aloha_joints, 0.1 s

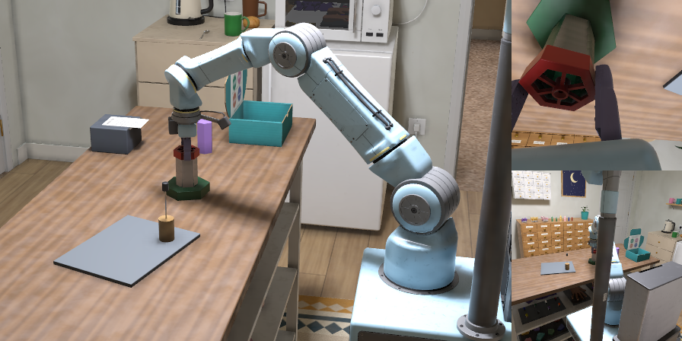R joints 20 43 -4 74 -18 74 -66, 628 -230 973, 0 0 -100, -36 93 0, 68. Torso joints 497. Base. Camera 94 1593 1700, 18 -91 -38, -98 -20 1
[0.347, 0.755, -0.068, 1.287, -0.309, 1.291, -1.148, 0.95, 0.497, 0.000, 0.000, 0.000]

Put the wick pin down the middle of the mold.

[0.347, 0.752, -0.069, 1.282, -0.312, 1.301, -1.151, 0.95, 0.497, 0.000, 0.000, 0.000]
